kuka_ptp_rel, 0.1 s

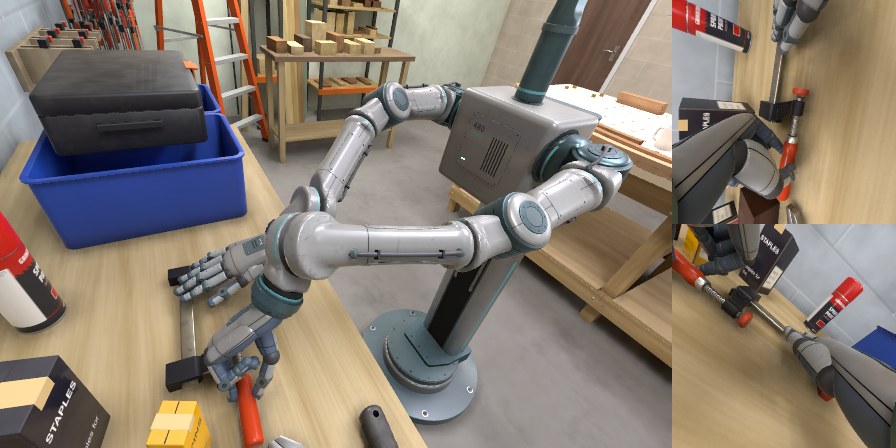R joints 102 -11 42 43 -84 -46 88, 756 61 -23, 23 0 -97, 97 -4 23, 27, tips 55 104 75, 27 141 91, 5 150 97, -18 142 92, -39 120 81. L joints 82 14 125 30 17 79 133, 782 259 21, 4 54 -84, -88 42 22, 0, tips 16 -38 120, 14 -72 123, 7 -32 71, -8 -28 65, -17 -31 57. Torso joints 787. Camera 802 468 470, -40 -68 -61, -89 44 9

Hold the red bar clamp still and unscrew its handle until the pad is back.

R: PTP_REL {A1 0.19, A2 0.20, A3 -0.08, A4 0.41, A5 -0.12, A6 0.13, A7 0.23}
R: GRIP(22.6)
L: PTP_REL {A1 -2.66, A2 3.40, A3 -0.09, A4 7.48, A5 -1.54, A6 -0.72, A7 4.06}
L: SET_thumb({thumb_x -0.1, thumb_y 1.0, thumb_z 0.2})
